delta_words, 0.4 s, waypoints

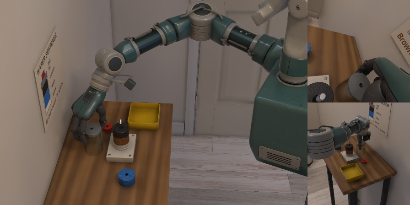R -186 914 1079, 1 100 0, -67 0 -74, 63, tips 15 8 124, 24 86 125, 7 86 125, -10 41 63, -22 40 56. Base. Camera 985, 0 60 80, 100 0 0

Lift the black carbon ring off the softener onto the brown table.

R right 1 up 30 away 1 tipaway 0 open 1t500499500i500500500m500500500r500500502l500500503 B500500500
